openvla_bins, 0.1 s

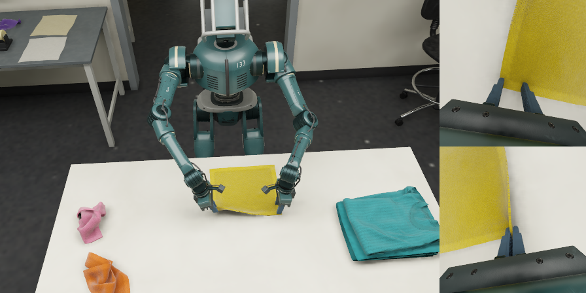R -21 256 1776, 38 64 67, 3 71 -70, 3. L 244 251 1795, -10 70 71, -4 -71 70, 36. Base. Camera 2281, -4 -70 -71

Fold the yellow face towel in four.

128 128 128 128 128 128 0 128 128 128 127 128 128 77 128 128 128
